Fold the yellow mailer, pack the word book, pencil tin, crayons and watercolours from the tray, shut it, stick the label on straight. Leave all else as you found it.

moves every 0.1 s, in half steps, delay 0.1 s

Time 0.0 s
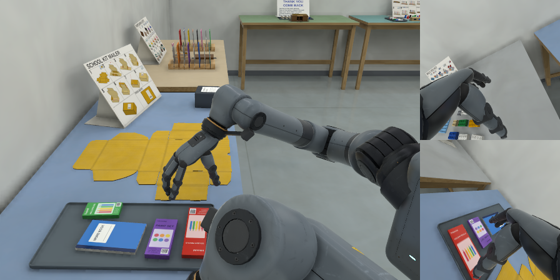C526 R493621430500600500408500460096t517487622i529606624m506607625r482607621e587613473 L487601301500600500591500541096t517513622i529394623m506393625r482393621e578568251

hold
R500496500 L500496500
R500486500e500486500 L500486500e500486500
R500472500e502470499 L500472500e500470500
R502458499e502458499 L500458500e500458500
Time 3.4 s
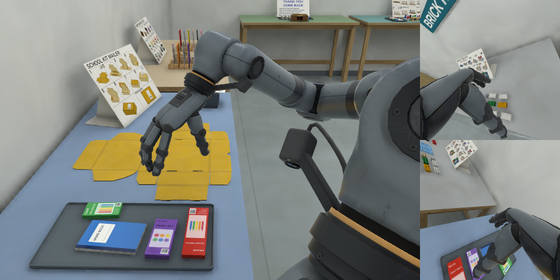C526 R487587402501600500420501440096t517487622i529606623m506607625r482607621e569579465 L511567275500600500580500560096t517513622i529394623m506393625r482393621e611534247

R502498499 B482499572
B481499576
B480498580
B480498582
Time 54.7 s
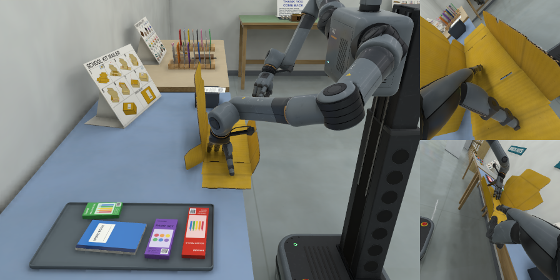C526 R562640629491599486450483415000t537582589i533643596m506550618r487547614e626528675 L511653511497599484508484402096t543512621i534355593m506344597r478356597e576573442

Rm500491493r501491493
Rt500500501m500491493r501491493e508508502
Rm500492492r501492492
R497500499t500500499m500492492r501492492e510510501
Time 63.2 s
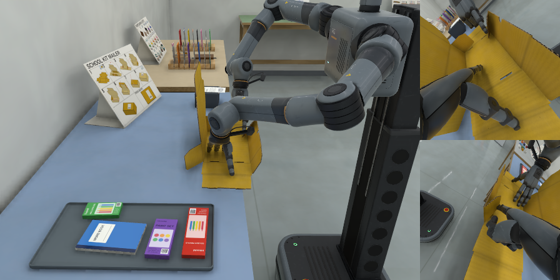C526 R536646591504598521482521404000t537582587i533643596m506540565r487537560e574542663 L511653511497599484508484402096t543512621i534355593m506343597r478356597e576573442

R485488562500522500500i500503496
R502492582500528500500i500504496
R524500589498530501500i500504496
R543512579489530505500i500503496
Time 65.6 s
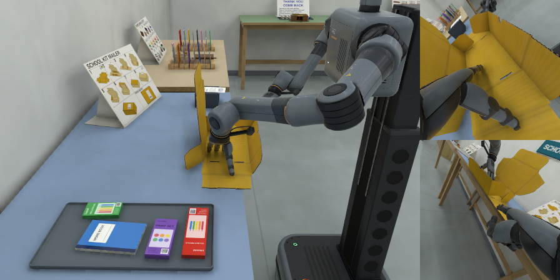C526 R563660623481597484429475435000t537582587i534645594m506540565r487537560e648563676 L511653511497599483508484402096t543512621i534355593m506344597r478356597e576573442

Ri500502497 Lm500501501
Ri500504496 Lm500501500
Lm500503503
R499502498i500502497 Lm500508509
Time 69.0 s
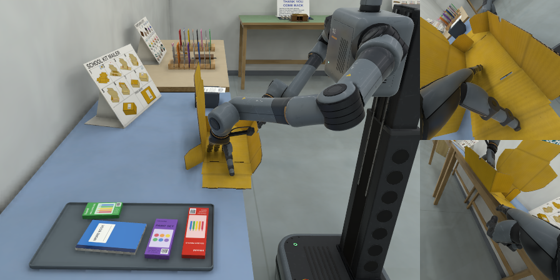C526 R552667613482597485426477436000t537582587i533642597m506540565r487537560e639576675 L511653511497599484508484402096t544513620i534355593m506343597r478356597e576574442

R473464503500488500500i500502498
R475458502500486500500i500503496
R475456502499486498500i500503496
R474456500499488498500i500504495
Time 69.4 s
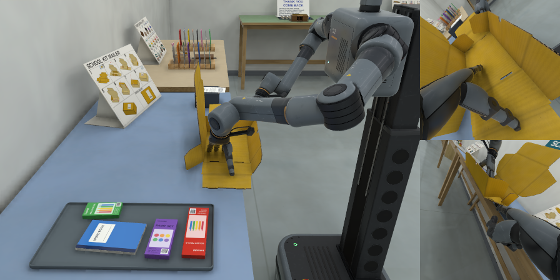C526 R547660614484598485432478430000t537582587i533642597m506540565r487537560e629566679 L511653511497599484509484402096t544513620i534355593m506343597r478356597e576574442

R475458497499488498500
R472456497500486500500i500502497e451438501
R472456497498486501500i500501499e452440495
R474456493498488501500i500500499e462452493
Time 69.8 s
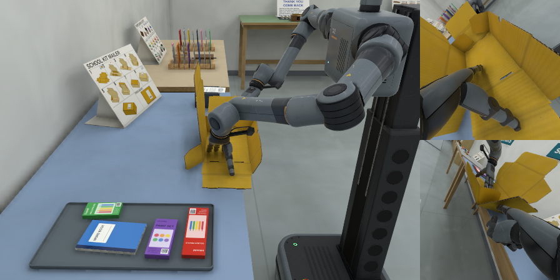C526 R542651614486598483440479423000t537582587i533644595m506540565r487537560e618553680 L511653511497599484509484402096t544513620i534355593m506343597r478356597e576574442

R477454491499490498500i500499500e478462495
R480454491499490498500i500500499e485468495
R482456490500492500500i500502498e490472495
R485466491500494500500i500501500
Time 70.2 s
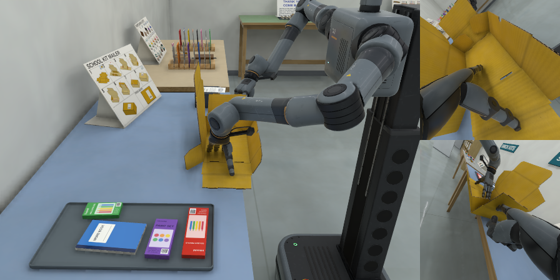C526 R538641612488598482446478418000t537582587i533641597m506540565r487537560e612544679 L511653511497599484509484402096t544513620i534355593m506343597r478356597e576574442

Ri500499502
hold
R496502500i500501500
Ri500503497
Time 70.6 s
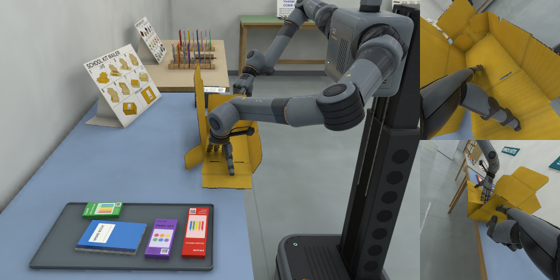C526 R537636611488598482448478417000t537582587i533641599m506540565r487537560e612541678 L511653511497599484508484402096t544513620i534355593m506343597r478356597e576574442

R493498493498498501500t493464529i494449525m500505535r500503534
R489492483494494502500t486436536i492423524m500539559r498542561
R485488476492492503500t482439528i493426512m500542551
R481484474492492503500t488465510i496453493
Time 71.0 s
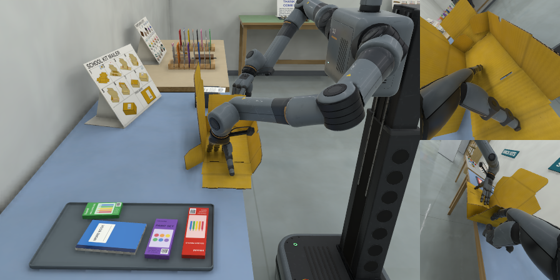C526 R536635609488597479450476417001t532553614i528596623m506545602r487541597e611542678 L511653511497599484509484402096t544513620i534355593m506343597r478356597e576574442

R483484473490494504500t492484501i498479493m500513504r499515503
R483484473492494505500t496493500i501513503m500506501
R486486474493492504500i502524507m500504501
R484486475492492503500i502525505m500503500
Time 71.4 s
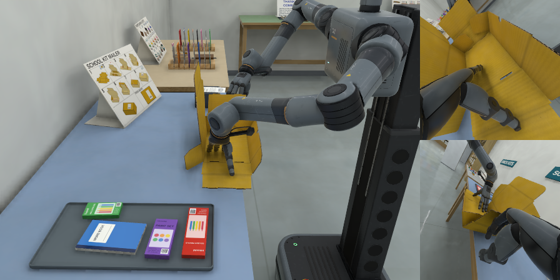C526 R533632603486595472456469416036t518515623i524555619m506580625r484581621e608544678 L511653511497599484509484402096t544513620i534355593m506343597r478356597e576574442

R483486473490492504500t500499500i501513502m500502500
R483486473490494504500m500501500
R484486475492494503500
R485486472493492504500i500501500m500499500
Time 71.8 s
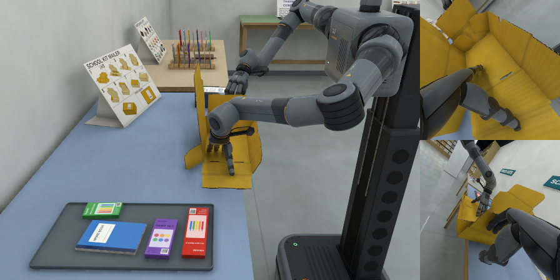C526 R530628598485593466462462416052t517513623i527580625m506583625r484581621e605547678 L511653511497599484509484402096t544513620i534355593m506343597r478355597e576574442

R483486473492492505500
R483486473490492504500i500501500
R483490473494490502500
R479494471497488502500i500502500
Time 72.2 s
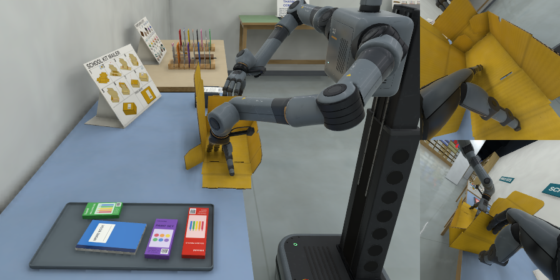C526 R528624592484590459468456416052t517513623i527580625m506582625r484581621e602549677 L511653511497599484509484402096t544513620i534355593m506343597r478355597e576574442

R476498470498486501500m500499500
R476502470502482499500
R475506468503480498500
R474508467506480498500i500503500
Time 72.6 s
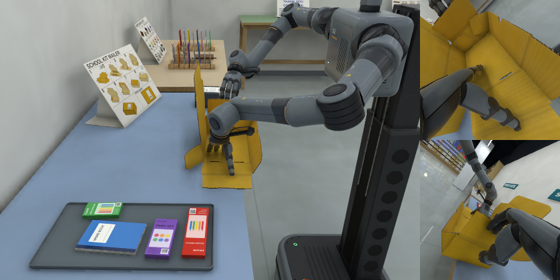C526 R524623585488589456478455414051t517513623i527579625m506581625r484581621e594552675 L511653511497599484509484402096t544513620i534355593m506343597r478355597e576574442

R475510468512480497500
R475510468518480495500i500504500
R478510476517486496500i500504500
R487506487509494499500i500504500
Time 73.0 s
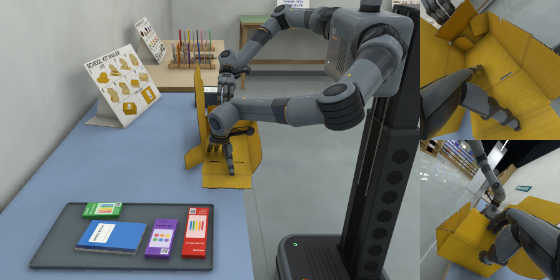C526 R520625579496593463491462408051t517513623i527579624m506581625r484581621e582553669 L511653511497599484509484402096t544513620i534355593m506343597r478355597e576574442

Ri500504500
hold
hold
R496504498
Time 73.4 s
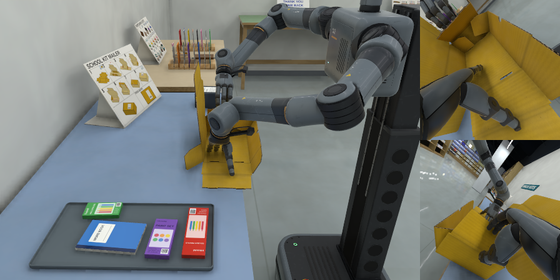C526 R519625578498594466494466406052t517513623i527581624m506581625r484581621e579552667 L511653511497599484509484402096t544513620i534355593m506343597r478355597e576574442

Ri500503501 L506518494
L506504494
L505488492
L502472489494502499500m500504504r500497496
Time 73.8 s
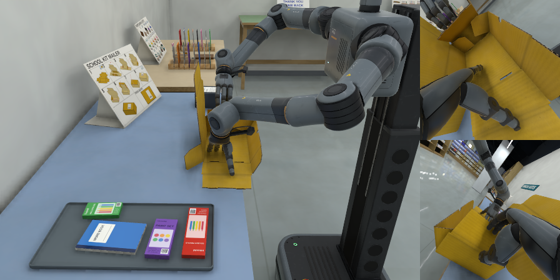C526 R519626578498594466494466406052t517513623i527582625m506581625r484581621e579552667 L511653511497599483509484402096t543512621i534355593m506344598r478355597e577573442

L502458485499500498500m500502502
Ri500499500 L503448482502500499500
L500466486m500499499
Ri500498499 L498488494500500500500
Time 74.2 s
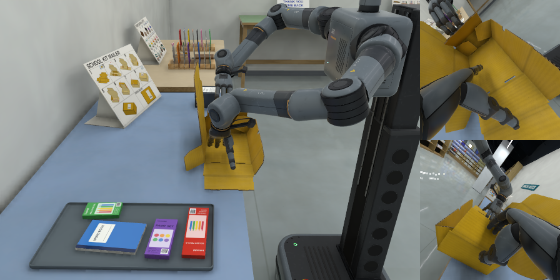C526 R518626578498594466494466406053t517513623i527584625m506581625r484581621e579552667 L512644508498599483508484402096t543511621i534355593m506348602r478354595e578569439

Ri500498499
Ri500498499
R500500500i500499500 L500500500
hold
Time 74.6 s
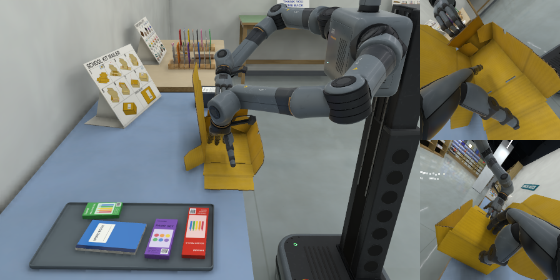C526 R518626578498594466494466406052t517513623i527581624m506581625r484581621e579552667 L512643507498599483508484402096t543511621i534355593m506348602r478354595e579568438

R499504498497500499500 L500496500
R497510499494500502500 L501494497503500501500
R496512500494502502500 L501476490506500501500
Ri500500501 L500456481507500500500
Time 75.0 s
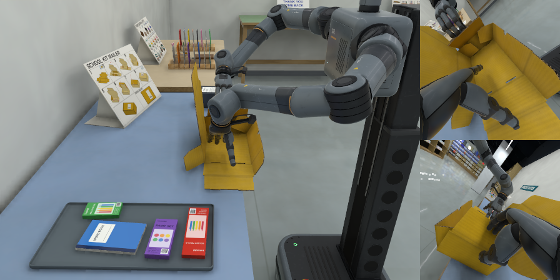C526 R518626578498593464494464407052t517513623i527580624m506581625r484581621e579553667 L512642507498599484508484402096t543511621i534355593m506348602r478354595e579568438

L501460483
L501482490
hold
hold
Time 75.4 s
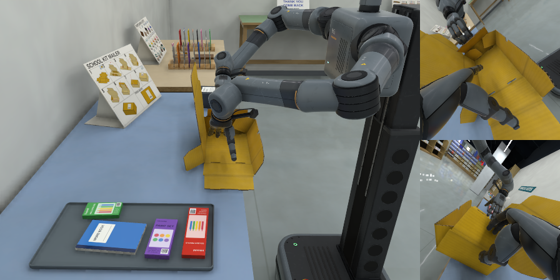C526 R518627578497593462493462408052t517513623i527580625m506581625r484581621e580554667 L512635505498599487508488401096t543511621i534355593m506348602r478354595e582564436

hold
Ri500501500
hold
L503498501
hold
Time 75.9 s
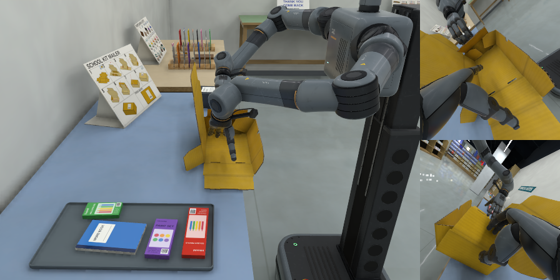C526 R518627578497593462493462408052t517513623i527581625m506581625r484581621e580554667 L512635505498599487508488401096t543511621i534355593m506348602r478353595e582564436

Ri500500499 L500500500
hold
hold
hold
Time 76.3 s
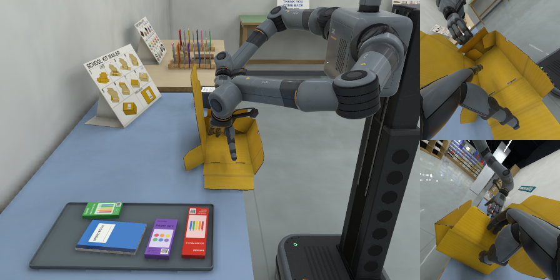C526 R518627578497593462493462408052t517513623i527581624m506581625r484581621e580554667 L512635505498599487508488401096t543511621i534355593m506348602r478353595e582564436

L508482521499488498500t476498502i498517517m500531519r503532524
L516466540497478495500t474491502i495548531m500555522r505549526
Ri500500501 L521460548495472496500t480488502i495549527m500550516r504545519
L522462550495470496500t493489500i496538512
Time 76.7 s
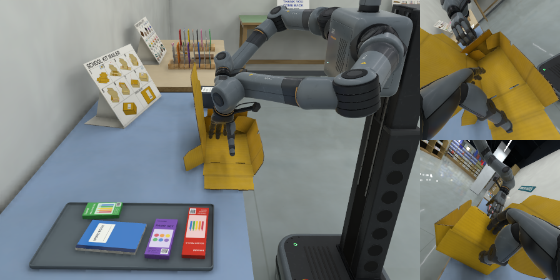C526 R518627578497593462493462408052t517513623i527581624m506581625r484581621e580554667 L514631509501599486516486402096t524508623i531374612m506378621r481382617e581563435

L529470550497462495500i498520502m500511500r501511501
L537478550497452495500i499513500m500511500r501512500
L546488549498442497500t500497498i499513500m500512500r501512500
L551494551498434497500t500492499i499506500m500512500r501512500
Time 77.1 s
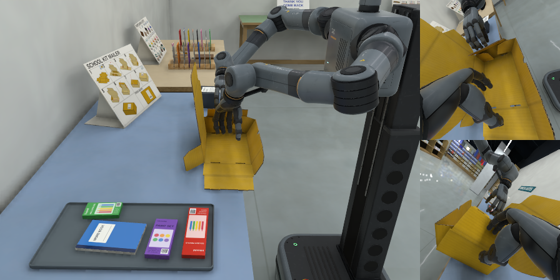C526 R518627578497593462493462408052t517513623i527581625m506581625r484581621e580554667 L521625520508598484543482412068t517496624i527415624m506409624r484410621e581561436

L557498552499430498500t500489500i500505500m500512500r501511500
L554502548500430500500t500488500i500503500m500505500r500505500
L556510543501432502500t500496500m500505500r500504500e488550522
L555520538502434506500t500497500m500502500e486558530
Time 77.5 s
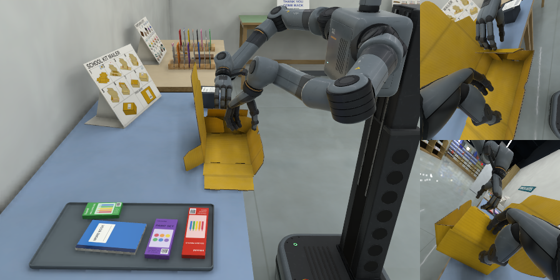C526 R518627578497593462493462408052t517513623i527581625m506581625r484581621e580554667 L533624530516598489580480444046t517486623i526423625m506423624r485423621e580569438

L553528531503440508500i500501500m500501500
L549532525504446510500t500493500i500504500m500501500
L537530517502462511500t500499500i500501500m500500501
L521524510502476511500t500495500i500503500m500502500
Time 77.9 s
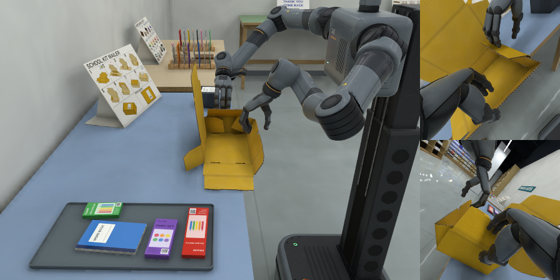C526 R518627578497593462493462408052t517513623i527581625m506581625r484581621e580554667 L544629538513599498598487485040t517482624i526426625m506425624r485425621e578582445

L503524505500488512500t500501500i500498500m500501500
L492530503500496514500m500500499
Ri500500499 L486534500500500519500m500499500
L484536501501500521500
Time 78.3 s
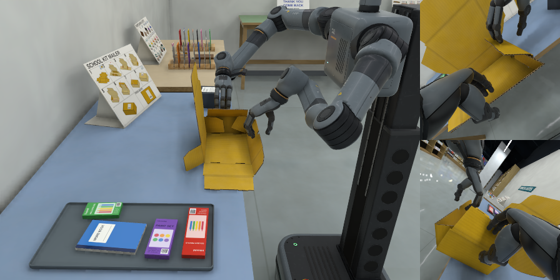C526 R518627578497593462493462408052t517513623i527581625m506581625r484581621e580554667 L546635539504600500600496497038t517480624i526426625m506426624r485425621e580589448

L487534501502500518500
L488530500501500516500e504506500
Ri500500501 L493518500e502502499
L497506499
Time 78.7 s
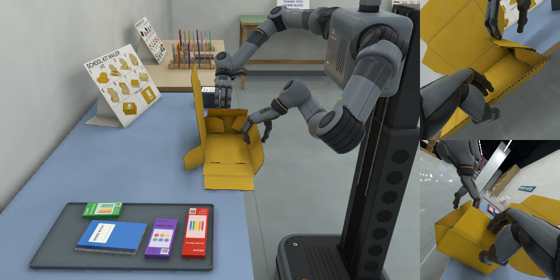C526 R518627578497593462493462408052t517513623i527581624m506581625r484581621e580554667 L542642540490599500599510497040t517481624i526425625m506425625r485425621e582591448

hold
hold
Lt500497500i500502500m500503500r500503500
Lt500495500i500505500m500505500r500505500
